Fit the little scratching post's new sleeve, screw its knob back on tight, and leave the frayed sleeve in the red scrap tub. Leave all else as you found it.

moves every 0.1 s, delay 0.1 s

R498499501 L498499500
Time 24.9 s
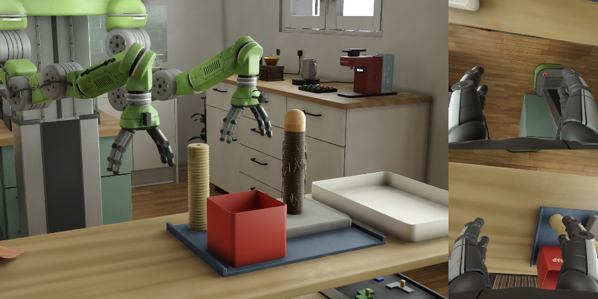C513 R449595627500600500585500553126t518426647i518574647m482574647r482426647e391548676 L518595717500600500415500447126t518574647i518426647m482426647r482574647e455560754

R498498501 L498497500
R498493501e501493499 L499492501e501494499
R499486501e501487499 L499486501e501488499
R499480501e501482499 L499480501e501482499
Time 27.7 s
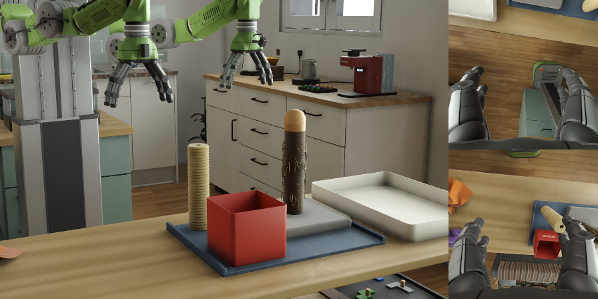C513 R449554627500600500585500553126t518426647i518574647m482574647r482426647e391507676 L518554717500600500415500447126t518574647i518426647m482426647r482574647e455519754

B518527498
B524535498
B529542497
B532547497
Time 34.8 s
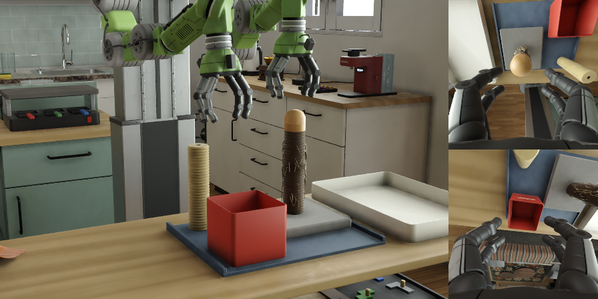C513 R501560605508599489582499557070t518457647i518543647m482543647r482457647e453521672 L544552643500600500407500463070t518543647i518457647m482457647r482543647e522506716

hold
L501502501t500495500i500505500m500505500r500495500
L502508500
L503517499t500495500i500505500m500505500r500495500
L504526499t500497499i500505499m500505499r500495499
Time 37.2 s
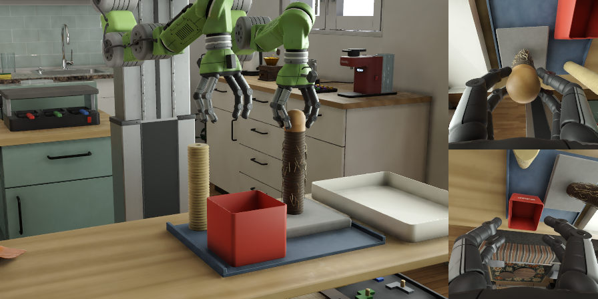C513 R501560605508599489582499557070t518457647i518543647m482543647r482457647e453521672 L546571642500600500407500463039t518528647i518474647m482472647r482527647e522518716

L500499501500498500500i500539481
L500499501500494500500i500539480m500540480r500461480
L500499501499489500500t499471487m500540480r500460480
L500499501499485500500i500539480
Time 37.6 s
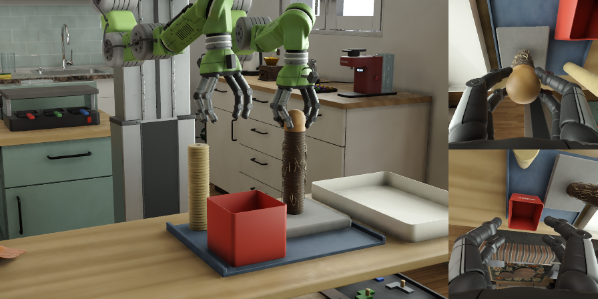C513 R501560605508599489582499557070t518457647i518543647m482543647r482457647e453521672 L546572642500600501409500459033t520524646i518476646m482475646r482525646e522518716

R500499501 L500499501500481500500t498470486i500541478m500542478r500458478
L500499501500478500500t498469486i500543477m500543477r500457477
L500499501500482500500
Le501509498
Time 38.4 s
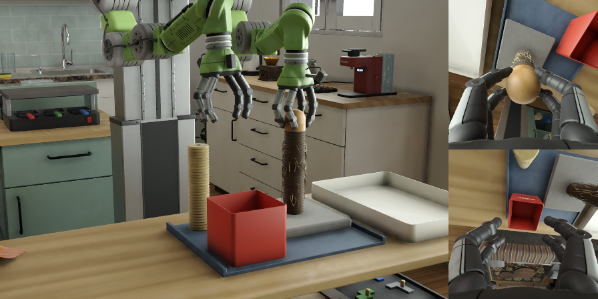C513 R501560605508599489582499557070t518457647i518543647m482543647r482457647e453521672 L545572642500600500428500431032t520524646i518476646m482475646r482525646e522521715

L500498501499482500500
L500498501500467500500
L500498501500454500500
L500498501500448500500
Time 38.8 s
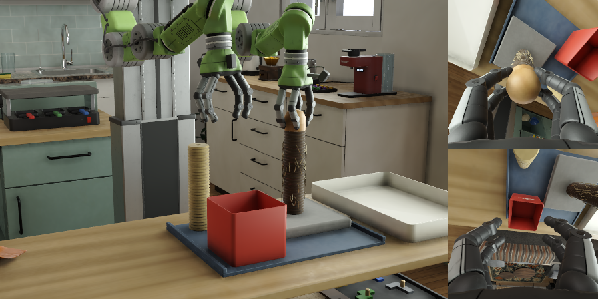C513 R501560605508599489582499557070t518457647i518543647m482543647r482457647e453521672 L545572642500600500449500414032t520524646i518476646m482475646r482525646e523522715

L500498502500447500500
L500498501500446499500
L500498501500446499500
L500498502499446500500
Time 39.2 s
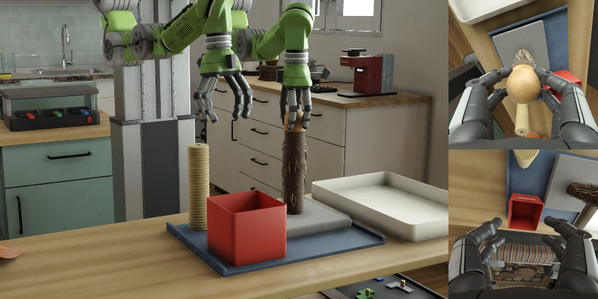C513 R501560605508599489582499557070t518457647i518543647m482543647r482457647e453521672 L545572642500600501524500403032t520524646i518475646m482475646r482524646e523527714

L500498502499446500500
L500497501500446500500
L500497501500447500500e501503495
L500497501500447500500e501499498
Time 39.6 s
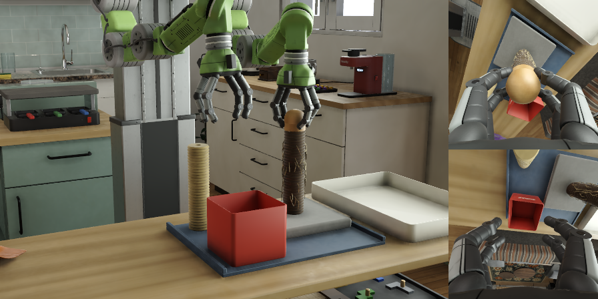C513 R501560605508599489582499557070t518457647i518543647m482543647r482457647e453521672 L545572642500600500587500450032t520524646i518475646m482475646r482524646e523531713

L500497501500447499500e500498497
L500497501500446499500i501543477m501543477r501457477e500498497
L500497501500446500500i501543477m501543477r501457477e501498499
L500497502499447500500i501543477m501544477r501457477e501499498
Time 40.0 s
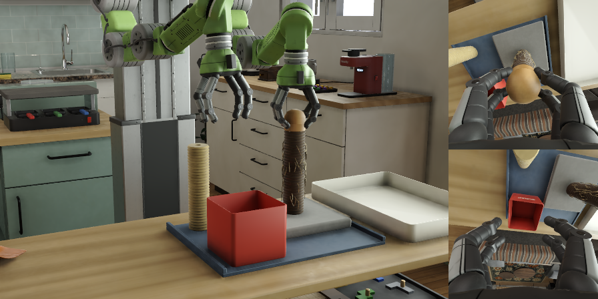C513 R501560605508599489582499557070t518457647i518543647m482543647r482457647e453521672 L545572642500600500596500526032t520524646i518476646m482475646r482524646e523531713

L500497502500446500500i501543477m501543477r501457477e501498498
L500497501500446500500i501543477m501543477r501457477e501497497
L500497501500446500500i502543477m502543477r502457477e501498497
L500496502500447499500i502543477m502543477r502457477e501499498
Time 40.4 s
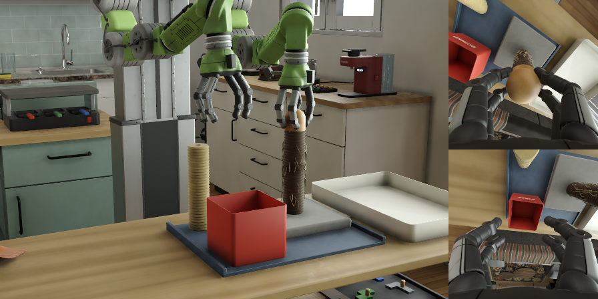C513 R501560605508599489582499557070t518457647i518543647m482543647r482457647e453521672 L545571642500600500548500587033t520524646i518476646m482475646r482524646e523531713

L500496501500446500500i502543477m502544477r502457477e501497497
L500496501500446500500i502543477m502543477r502457477e501497497
L500496502500446500500i502543477m502543477r502457477e501498498
L500496502500447500500i502543477m502543477r502457477e501501498
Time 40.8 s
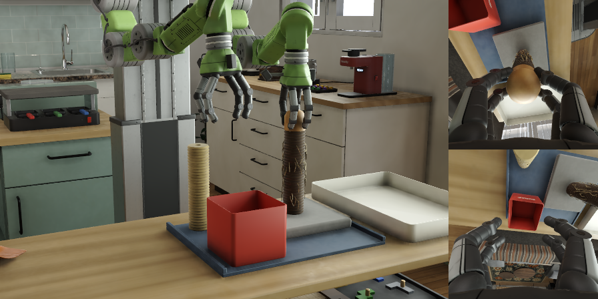C513 R501560605508599489582499557070t518457647i518543647m482543647r482457647e453521672 L545571642500600500471500596032t520524646i518476646m482475646r482524646e523531713

L500496501500450500500i502543477m502543477r502457477
L500496501500468500500i502543476m502543476r502457476
L500496502499488500500i502543476m502543476r502457476
Li502543476m502543476r502457476
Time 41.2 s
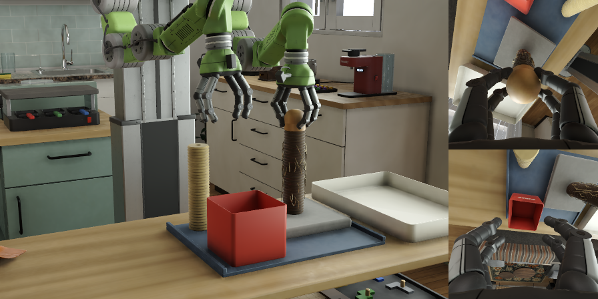C513 R501560605508599489582499557070t518457647i518543647m482543647r482457647e453522672 L546571642500600500418500558032t520524646i518476646m482475646r482525646e523533712

Li502543476m502543476r502457476
Lt499476491i502534485m502534485r502466485
L500497501t499492498i501513497m501513497r501487497
L500497501500501500500t500501500i500499500m500500501r500500501
L499498502t500501500m500499500r500501500
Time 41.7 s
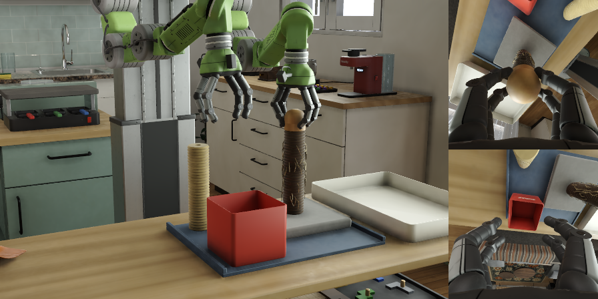C513 R501560605508599489582499557070t518457647i518543647m482543647r482457647e453522672 L546571642500600500418500557034t520525646i518475646m482474646r482526647e523533713

L499499502500503500500t500501499i500499499m500499499r500501499
L499500502500508500500t500501499i500499499m500499499r500501499
L500500502500516500500t499505500i500495500m500495500r500505500
L500500502500533500500t499506500i500494500m500494500r500505500
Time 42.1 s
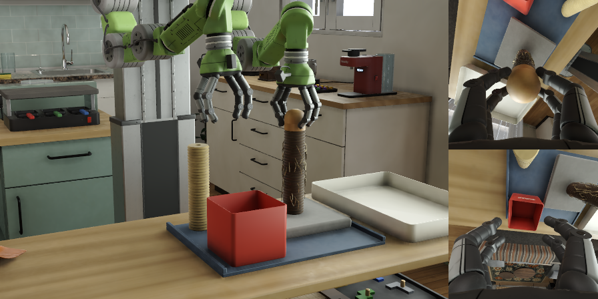C513 R501560605508599489582499557070t518457647i518543647m482543647r482457647e453522672 L546571642500600500423500564040t520528646i518472646m482472646r482529646e523533713

L499500502500548500500m500495500
L499499501500555500500t499502500m500498500
L499499501500556500500
Re501501498 L500500502500556500500e500487501
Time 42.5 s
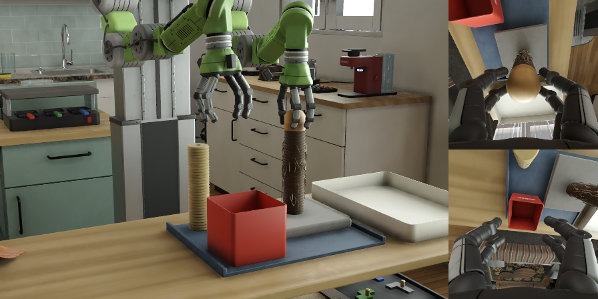C513 R501560605508599489582499557070t518457647i518543647m482543647r482457647e453522672 L546571642500600500482500598051t519533646i518467646m482467646r482533647e523530713

L500500502500556499500
L500499501500556499500
L499500502501556500500
L499498501500556500500
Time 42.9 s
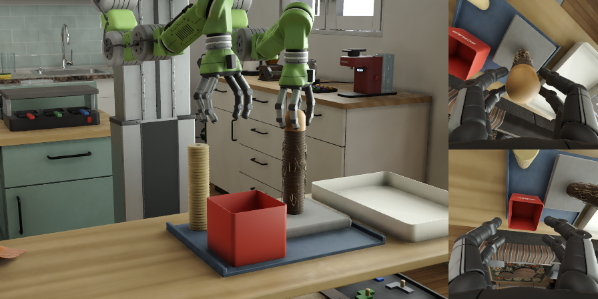C513 R501560605508599489582499557070t518457647i518543647m482543647r482457647e453522672 L546571642500600500561500579051t518533646i518467646m482467646r482533647e523526715

L500499501500556500500
L499500501500556500500
L499499501500556500500
L499499502500557500500
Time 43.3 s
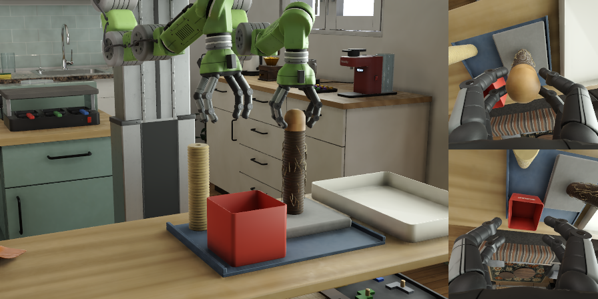C513 R501560605508599489582499557070t518457647i518543647m482543647r482457647e453522672 L545571642500600500600500508051t518533646i518467646m482467646r482533647e523522715

L500499502500556500500e501498499
L500499502500556500500e501502498
L500499501500557500500
Re501498498 L500498501500557500500e500499498
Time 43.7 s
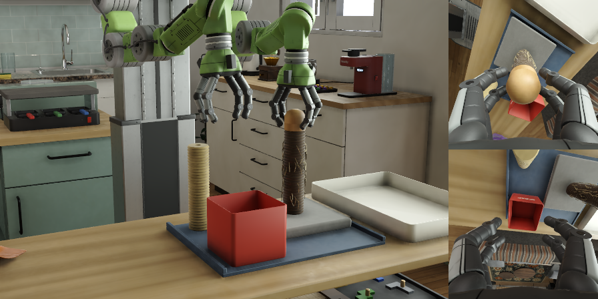C513 R501560605508599489582499557070t518457647i518543647m482543647r482457647e453522672 L546571642500600500573500432051t518533646i518467646m482467646r482533647e523520715

L499499502500556499500
L499499501500556500500
L499499501500556500500
L500500502500556500500
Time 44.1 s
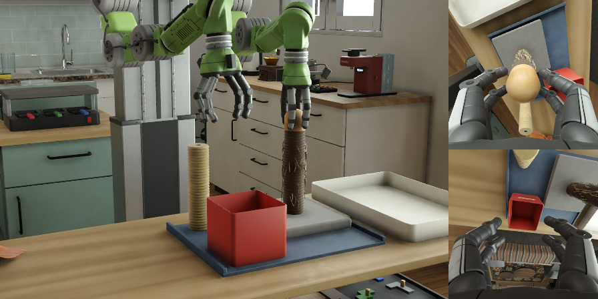C513 R501560605508599489582499557070t518457647i518543647m482543647r482457647e453522672 L546571642500600501498501400051t518533646i518467646m482467646r482533647e522518716

L500499502500556500500
L500499501500556500500
L499499501500557500500
L499499501500557500500
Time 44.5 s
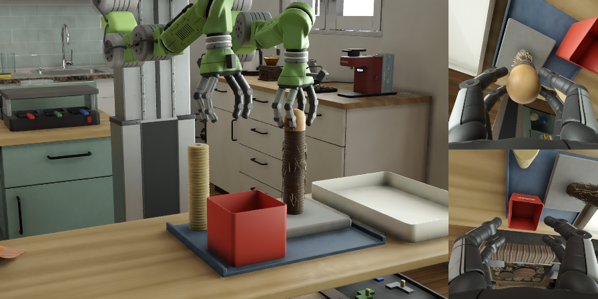C513 R501560605508599489582499557070t518457647i518543647m482543647r482457647e453522672 L546571642501600501425501434051t518533646i518467646m482467646r482533647e522514716

L499499501500552500500
L500499502500533500500
hold
hold
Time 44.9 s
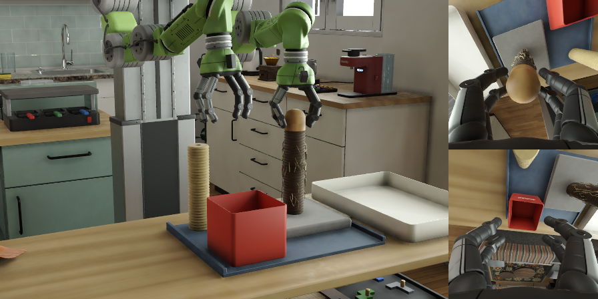C513 R501560605508599489582499557070t518457647i518543647m482543647r482457647e453522672 L546571642501600500401501489051t518533646i518467646m482467646r482533647e522513716

hold
L499500501t500496500i500504500m500505500r500495500e501504498
hold
L499500501500499501500r500495500
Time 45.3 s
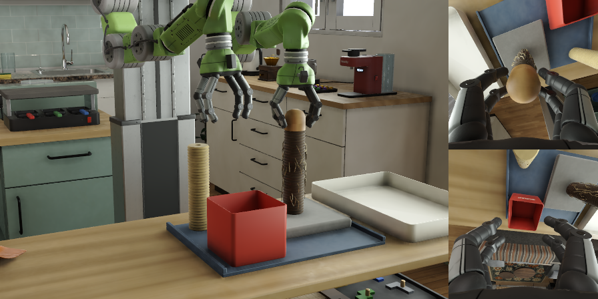C513 R501560605508599489582499557070t518457647i518543647m482543647r482457647e453522672 L545571642501600500401501489047t518531646i518468646m482469646r482531647e522514716

L500499501500497500500t500496500i500504500m500505500r500495500
L500500501500492500500i500504500r500495500
L499499501499484500500t500496500i500504500m500504500r500499500
L500499501499468500500t500501501i500500501m500501500r500499500
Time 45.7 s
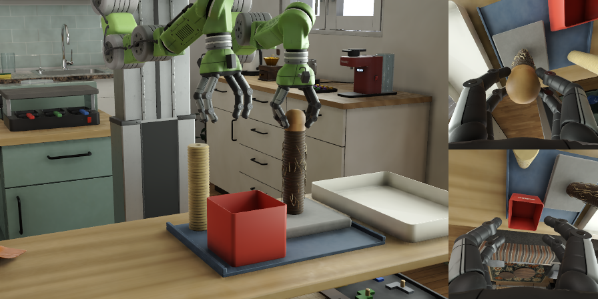C513 R501560605508599489582499557070t518457647i518543647m482543647r482457647e453522672 L545571642500600500402500481039t518527646i518472646m482472647r482527647e522515716

L500499502500453500500t500489497i500516495m500518494r500481494
L500499502500447500500t500477491i500533486m500535485r500465484
L499499501500445500500t500468485i500543477m500544476r500455475
L499498501500445500500m500543477r500456476
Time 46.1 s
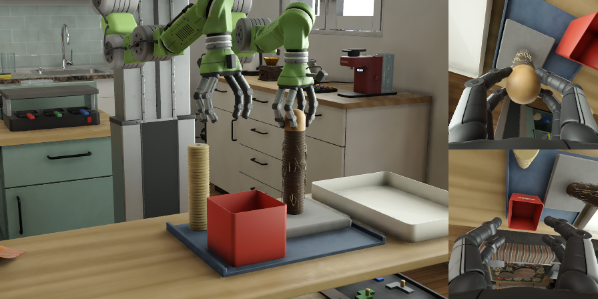C513 R501560605508599489582499557070t518457647i518543647m482543647r482457647e453522672 L545571642500600500436500423034t519525646i518475645m482475646r482525646e522519716

L500498501500445500500r500457477
L500498501500445500500
L500498501500444499500t499471487
L500498501500445499500
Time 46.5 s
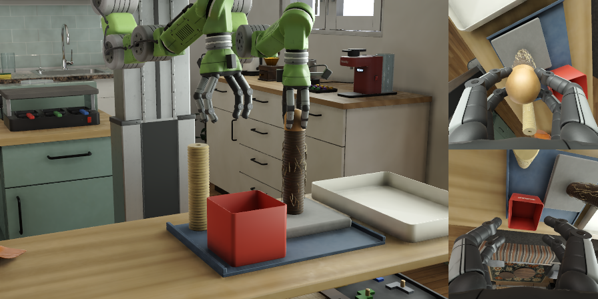C513 R501560605508599489582499557070t518457647i518543647m482543647r482457647e453522672 L545571642500600500513500401033t519524645i518475645m482475646r482524646e523523715

L500498502499445500500
L500497502499445500500
L500497501500444500500
L500497501500444500500
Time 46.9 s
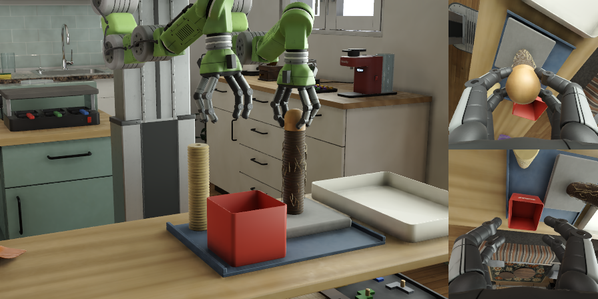C513 R501560605508599489582499557070t518457647i518543647m482543647r482457647e453522672 L545571642500600500581500442033t519524645i518475645m482475646r482524646e523528714

L499497502500445499500
L499497501500445499500e501501497
L500497501500445500500e501496499
L500497502499445500500e501497499
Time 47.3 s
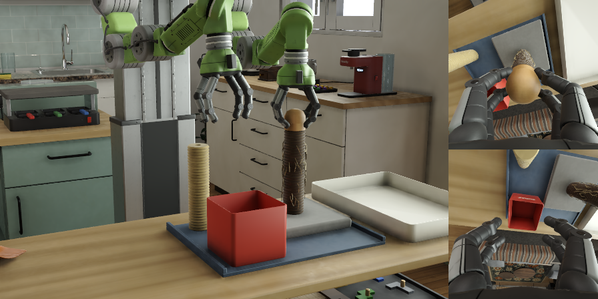C513 R501560605508599489582499557070t518457647i518543647m482543647r482457647e453522672 L546571642500600500598500520033t519524645i518475645m482475646r482524646e523531713

L499497501500445500500e501498498
L499497501500445500500e501498497
L500497501500445500500e501498498
L499497501500445500500e500498497
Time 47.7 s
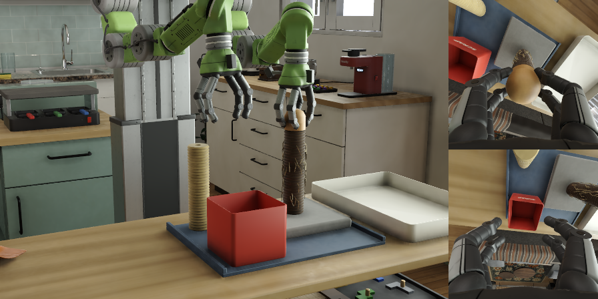C513 R501560605508599489582499557070t518457647i518543647m482543647r482457647e453522672 L546571642500600500552500585033t519524645i518475645m482475646r482524646e523531713

L499497501500445500500e501498498
L500497501500444500500e501498498
L500497501500445500500e501498498
L500497501500444500500
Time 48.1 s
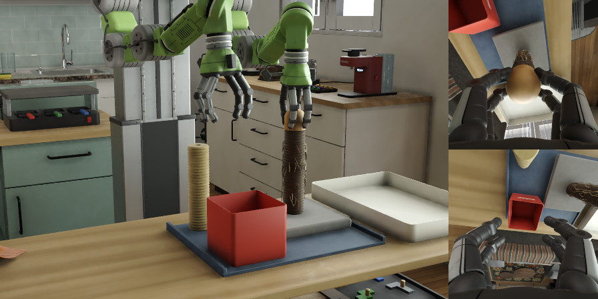C513 R501560605508599489582499557070t518457647i518543647m482543647r482457647e453522672 L546571642500600500473500596033t519525645i518475645m482475646r482524646e523531713

L500497501500448500500
L500497501500467500500
hold
hold
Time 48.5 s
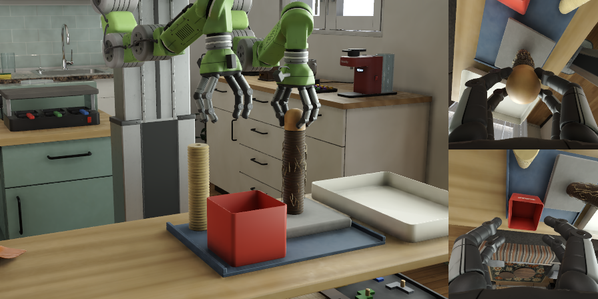C513 R501560605508599489582499557070t518457647i518543647m482543647r482457647e453522672 L545571642500600500424500565033t519525645i518475645m482475646r482524646e523533712

hold
Lt499484495i500523493m500524492r500476492
L500498501t500501500i500501500m500501500r500499500
L500499501500502500500i500499500m500499500r500501500
L499500501500503500500t500501500i500499500m500499500
L499500502500508500500t500501500i500499500m500498500r500500499
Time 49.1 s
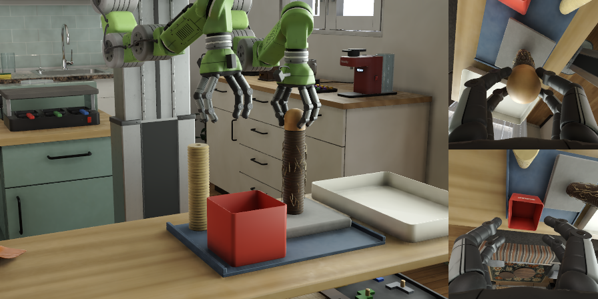C513 R501560605508599489582499557070t518457647i518543647m482543647r482457647e453522672 L546571642500600500424500566038t519527646i518473646m482473646r482528647e523533712

L499500502500516500500t500502500i500498500m500498500r500501500
L500500502500532500500t500505500i500495500m500494500r500505500
L499500501500547500500t499505500i500494500r500506500
L500499501500554500500i500496500
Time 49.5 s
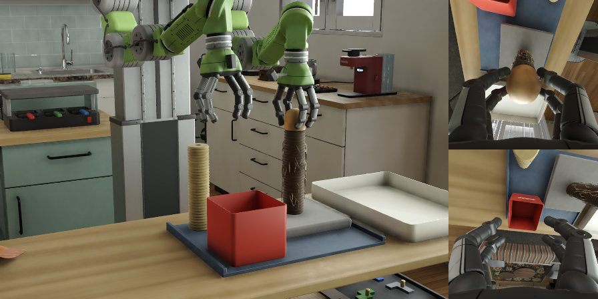C513 R501560605508599489582499557070t518457647i518543647m482543647r482457647e453522672 L546571642500600500452500587045t519531646i518470646m482469646r482531646e523532713

L500499502500555500500r500502500
L500499502500555500500
L499500502500555500500t500500501
L499499501500555500500
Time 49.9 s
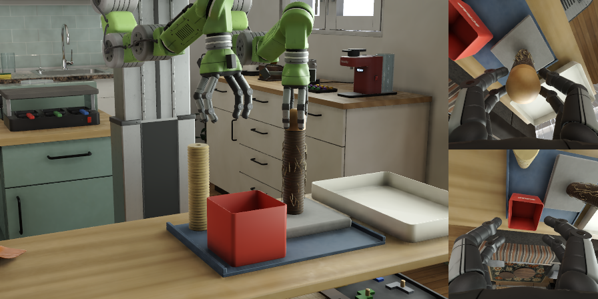C513 R501560605508599489582499557070t518457647i518543647m482543647r482457647e453522672 L546571642500600500531500595050t518533646i518467646m482467646r482534646e523529714

L499499501500555499500
L499499501500555499500
L499499502500555500500
L500499502500555500500
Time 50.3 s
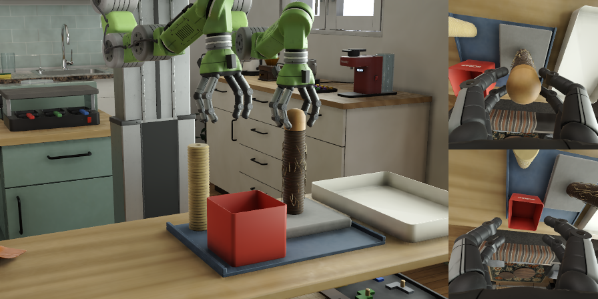C513 R501560605508599489582499557070t518457647i518543647m482543647r482457647e453522672 L545571642500600500591500542050t518533647i518467646m482467646r482534646e523525715

L500499501500555500500
L500499501500555500500
L500499501500555500500
L499499502500555500500e501497499
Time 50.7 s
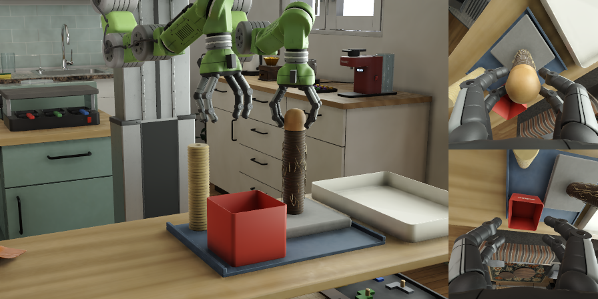C513 R501560605508599489582499557070t518457647i518543647m482543647r482457647e453522672 L546571642500600500593500463050t518533647i518467646m482467646r482534646e522521715

L499499502500555499500e501503498
L500499501500555499500
L500499501500555500500
L499499501500555500500
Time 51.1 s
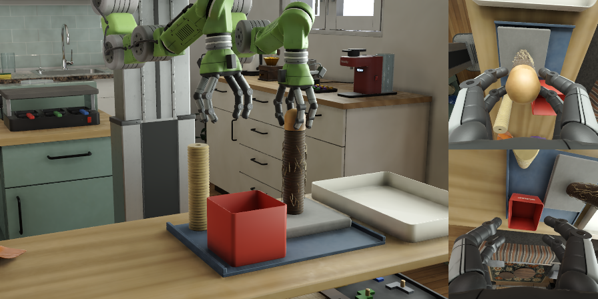C513 R501560605508599489582499557070t518457647i518543647m482543647r482457647e453523672 L546571642500600500536500407050t518533647i518467646m482467646r482534646e522520716

L499499502500555500500
L499499502500555500500
L500499501500555500500
L500499501500555500500
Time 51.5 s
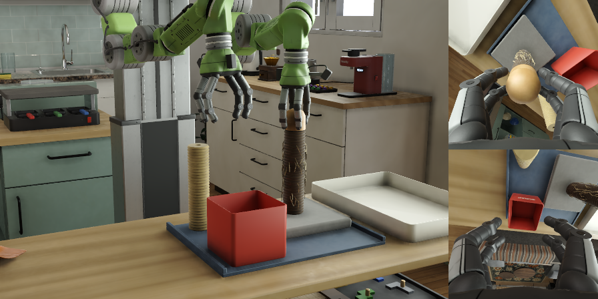C513 R501560605508599489582499557070t518457647i518543647m482543647r482457647e453522672 L545571642500600500456500410050t518533647i518467646m482467646r482534646e522516716

L500499502500555500500
L500500501500555500500
L499500501500552500500
L499499501500533500500
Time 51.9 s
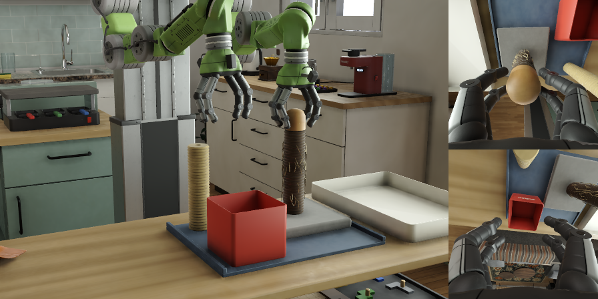C513 R501560605508599489582499557070t518457647i518543647m482543647r482457647e453522672 L546571642500600500405500470050t518533647i518467646m482467646r482534646e522514716

L499499502500512500500
hold
hold
Re501499498 L500499501t500497500i500502501m500502501r500498501e501504498
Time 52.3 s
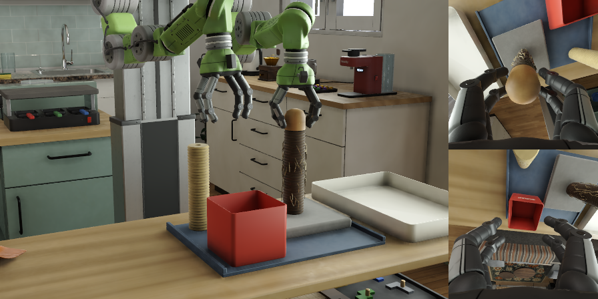C513 R501560605508599489582499557070t518457647i518543647m482543647r482457647e453522672 L545571642500600500401500489050t518533647i518467646m482467646r482534646e522514716

Re501498498 L500499501500499500500t500495500i500504501m500504501r500495501e501506497
Re501497498 L500499502t500495500i500505500m500505500r500495500e501505498
L500498502500497500500t500494500i500505500m500505500r500494500
L500499502500492500500t500495500i500506500m500506500r500494500
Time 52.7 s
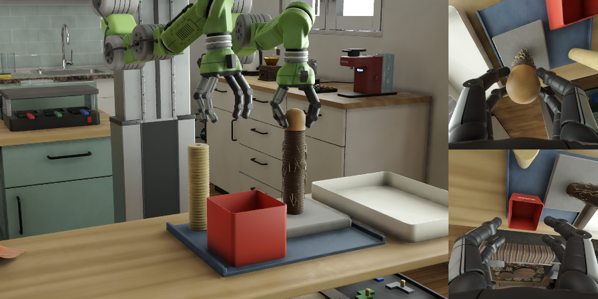C513 R501560605508599489582499557070t518457647i518543647m482543647r482457647e453522672 L546571642500600500401500488042t518528647i518471647m482471647r482530647e522516716

L500499501500484500500t500500499m500505500r500498500
L500499501500468500500t500498499i500502499m500501499r500498499
L500499502499453500500t500485496i500518494m500518494r500481494
L499499502499446500500t500473490i500534485m500535485r500464485
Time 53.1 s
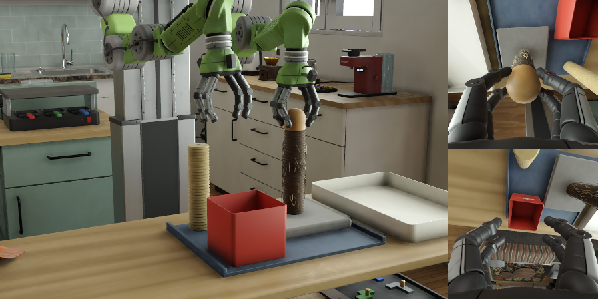C513 R501560605508599489582499557070t518457647i518543647m482543647r482457647e453522672 L546571642500600500411500454038t518527647i518473647m482473647r482528647e522517716

L499499501500445500500t500466484i500544476m500545476r500454475
L500498501500445500500
L500498502500445500500r500456476
L500498502500445500500t499469485
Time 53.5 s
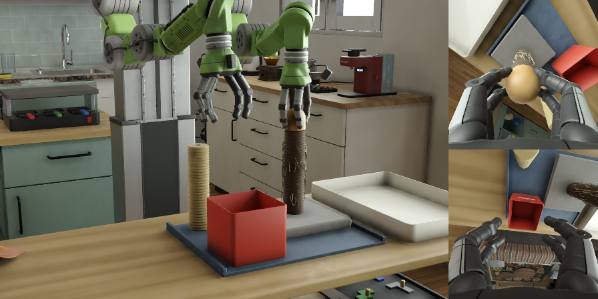C513 R501560605508599489582499557070t518457647i518543647m482543647r482457647e453522672 L546571642500600500473500404033t519524646i518475646m482475646r482525646e523522715

L500498502500445500500
L500498502500445499500
L500498502500445499500
L500498502499444500500
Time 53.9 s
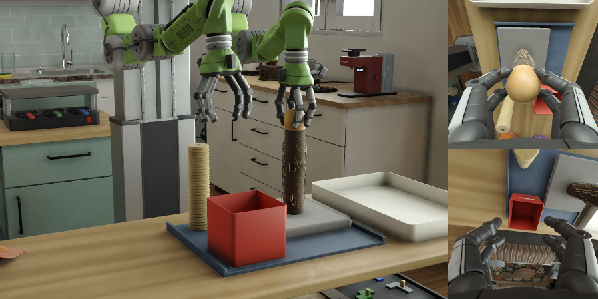C513 R501560605508599489582499557070t518457647i518543647m482543647r482457647e453522672 L546571642500600500552500414033t519524646i518475646m482475646r482525646e523527714

L500498501499445500500
L500497501500445500500e501502496
L499497501500445500500e501497497
L499497501500444500500e501497498
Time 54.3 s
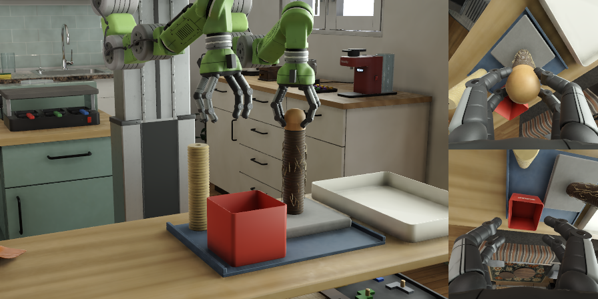C513 R501560605508599489582499557070t518457647i518543647m482543647r482457647e453522672 L546571642500600500598500480033t519524646i518475646m482475646r482525646e523531713

L500497501500445500500e501498498
L500497501500445500500e501498498
L500497501500445499500e500498498
Re502503498 L500497501500445499500e500497499
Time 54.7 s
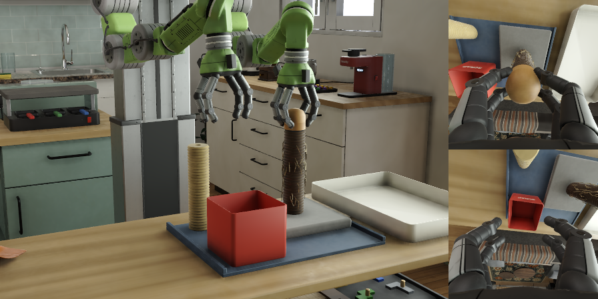C513 R501560605508599489582499557070t518457647i518543647m482543647r482457647e453522672 L546571642500600500581500558033t519524646i518475646m482475646r482525646e523530713

L500497501500445500500e501497499
L500497501500444500500e501497498
L500497501500445500500
L500497501500445500500e501501497
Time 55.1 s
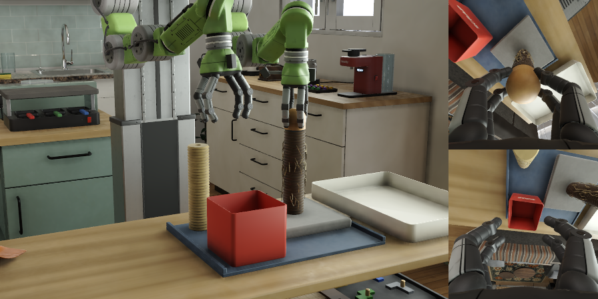C513 R501560605508599489582499557070t518457647i518543647m482543647r482457647e453522672 L545571642500600500513500599033t519524646i518475646m482475646r482525646e523530713

L500497501500445500500e501498498
L500497501500444499500
L500497501500448500500
L500497501499468500500
